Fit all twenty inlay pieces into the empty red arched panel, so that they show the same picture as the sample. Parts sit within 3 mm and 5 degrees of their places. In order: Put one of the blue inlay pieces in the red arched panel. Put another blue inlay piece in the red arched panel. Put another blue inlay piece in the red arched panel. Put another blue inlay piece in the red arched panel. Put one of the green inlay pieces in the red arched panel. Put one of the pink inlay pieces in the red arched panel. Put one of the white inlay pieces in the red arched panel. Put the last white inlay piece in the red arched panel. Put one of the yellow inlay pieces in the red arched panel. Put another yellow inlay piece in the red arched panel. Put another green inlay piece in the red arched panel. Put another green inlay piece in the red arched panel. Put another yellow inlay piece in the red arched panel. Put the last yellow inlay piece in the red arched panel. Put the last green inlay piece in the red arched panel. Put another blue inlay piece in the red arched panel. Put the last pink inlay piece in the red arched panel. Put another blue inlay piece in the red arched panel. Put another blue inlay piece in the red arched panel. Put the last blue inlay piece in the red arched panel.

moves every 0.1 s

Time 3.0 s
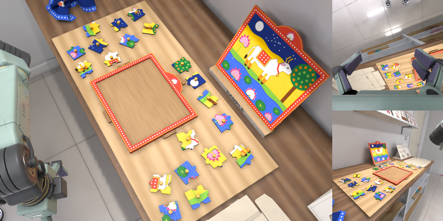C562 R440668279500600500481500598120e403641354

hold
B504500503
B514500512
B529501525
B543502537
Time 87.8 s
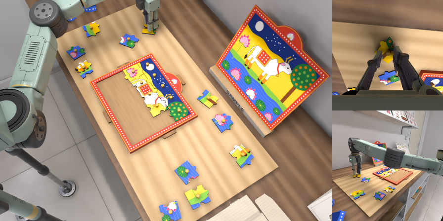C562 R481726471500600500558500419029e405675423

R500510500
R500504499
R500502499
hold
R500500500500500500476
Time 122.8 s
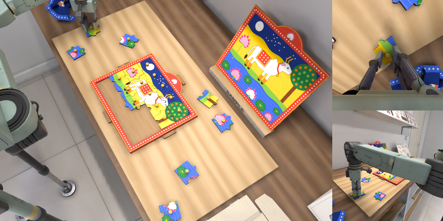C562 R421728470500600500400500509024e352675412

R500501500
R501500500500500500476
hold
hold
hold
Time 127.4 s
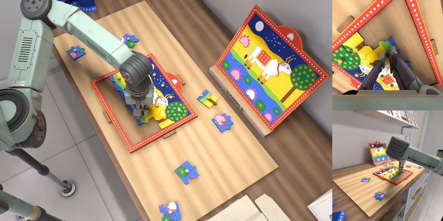C562 R478726368500600500400500505009e405663420

hold
R500501500500500500513
hold
hold
hold
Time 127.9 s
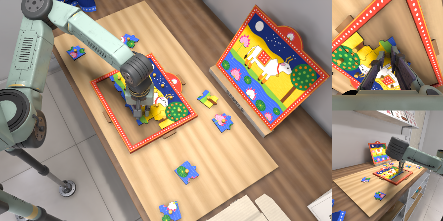C562 R478727368500600500400500505016e405663420

hold
hold
R500499500
R500496500
R500491500500500500528
R503485501
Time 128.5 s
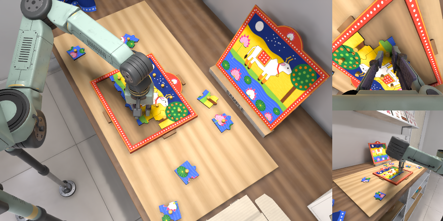C562 R478725367500600500400500505023e405662420

R508482503
R521484506
R535489510
R548494513
R557498516
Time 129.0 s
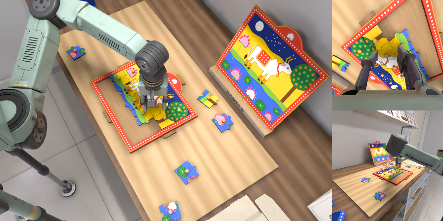C562 R492718372499600500400499505050e415660418

R562500517
R562501518
R563500518
R561501518
R553501515
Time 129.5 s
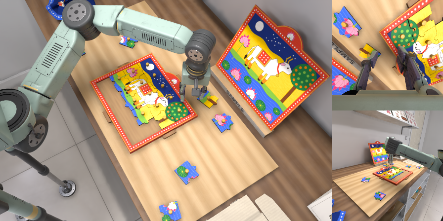C562 R521718380499600499400499505050e439664410

R542501512
R527500508
R515500505
R506500502
hold
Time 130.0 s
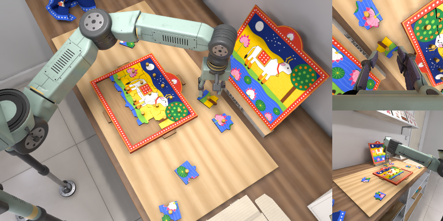C562 R537718385499600500400499505050e449666404

hold
hold
R500508500500500500474
R501516500
R501522500
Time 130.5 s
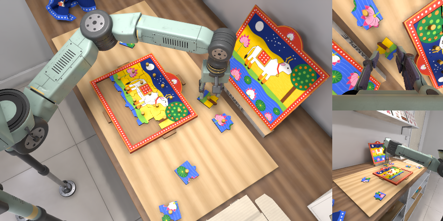C562 R537722385500600500400500505040e449667404

R500521500
R499517500
R500511500
hold
hold
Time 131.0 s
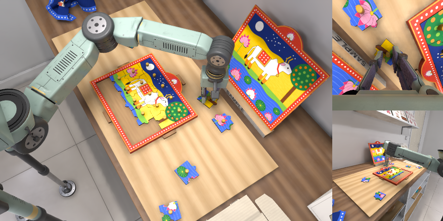C562 R537728385500600500400500505024e449671405

R500500500500500500476
hold
hold
hold
hold
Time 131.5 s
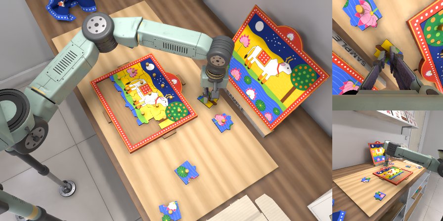C562 R537728385500600500400500505010e449671405

hold
hold
hold
R500495500
R500489499
R497482498500498500500
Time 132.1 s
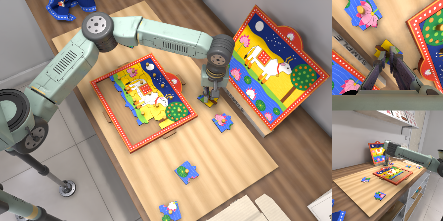C562 R537726385500600500400500505009e449670405

R493479496500495500500
R482480490500487500500
R470486483500478500500
R458492477500470500500
R449497472499463500500
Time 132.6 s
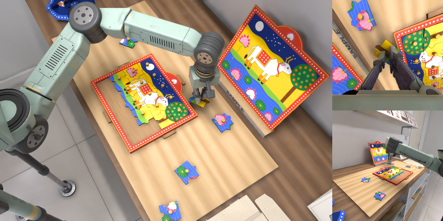C562 R525718378501600501403501476009e440662409

R446500470499461501500e467493515
R445500469499460501500e469495513
R445501469499460501500e472502513
R447500471499461501500e474500510
R453503474499465501500e479501508
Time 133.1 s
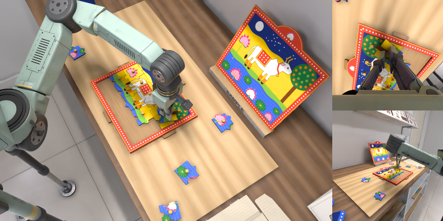C562 R500718363501600501436501423009e424659415

R462505479499472501500e486507507
R476508486499483501500e493510506
R487510493499491501500e498508503
R495509497
R499507499
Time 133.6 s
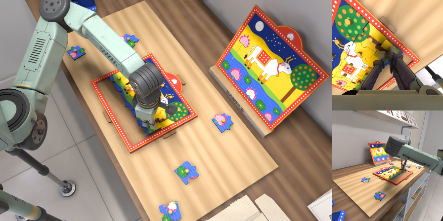C562 R486722355500600500468500405009e420662418

hold
hold
hold
R500500500
R500502500
R499505499500501500500
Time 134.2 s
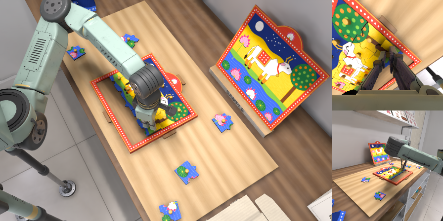C562 R486723355500600500468500405009e420663418

R500506499
R500506500
R500505500
R499505500
R500505500
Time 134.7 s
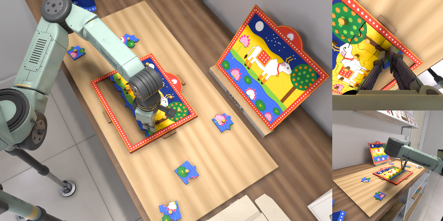C562 R485725355500600500467500406009e420664418

hold
R500500500
hold
hold
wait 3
R500501500
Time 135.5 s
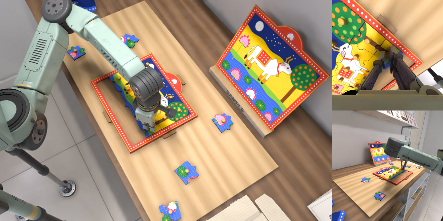C562 R485726355500600500467500406009e420664418

hold
R500501500
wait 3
R500501500
hold
R500501500
hold
hold
R500501500500500500513
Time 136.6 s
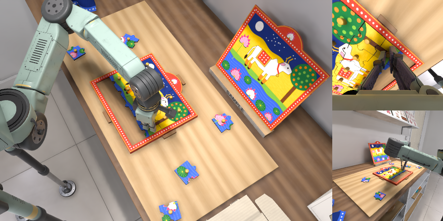C562 R485726355500600500467500406009e420664418

hold
hold
hold
hold
hold
R500498500
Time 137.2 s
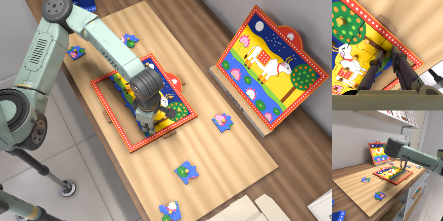C562 R485726355500600500467500406022e420664418

R500494500
R501488499500500500528
R503483496
R509483488
R518486476
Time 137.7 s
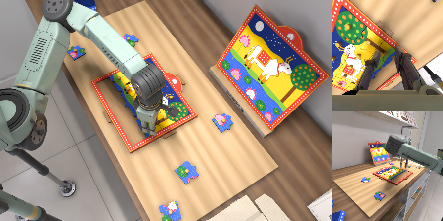C562 R488719352500600500467500406041e422661416

R527491465
R535496455e554494472
R539499449e562510468
R540500447e560514464
R537501451
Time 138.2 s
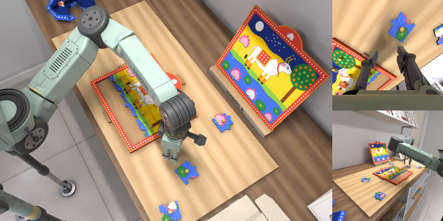C562 R505718330499600500467500406050e450661402

R531500459
R522500470
R514500483
R506501494
R502500499
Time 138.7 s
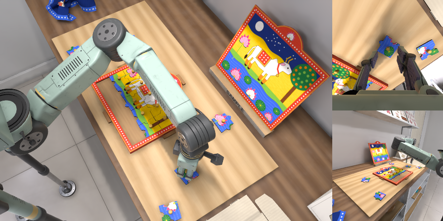C562 R515718317500600500467500406050e462661390

hold
R500500500
hold
R500504500500500500474
R500512500
R500519500
R500522500
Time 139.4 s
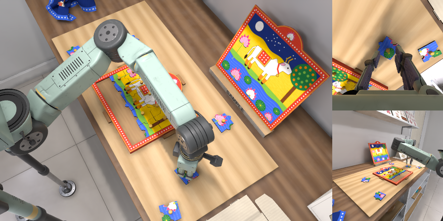C562 R515721317500600500467500406039e462663390

R500519500
R500514500
R500508500
hold
hold
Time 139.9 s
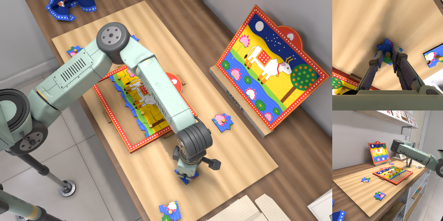C562 R515728317500600500467500406024e463666391

R500499500500500500476
hold
hold
hold
hold
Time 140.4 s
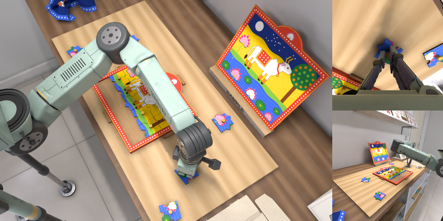C562 R515728317500600500467500406010e463666391

hold
hold
hold
R500495500
R500489500
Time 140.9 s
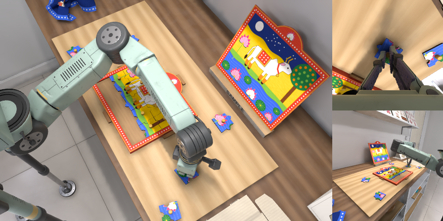C562 R515727317500600500467500406009e463666391

R498482503
R494480507
R485481517500501500500
R475486528
R465492540500502500500
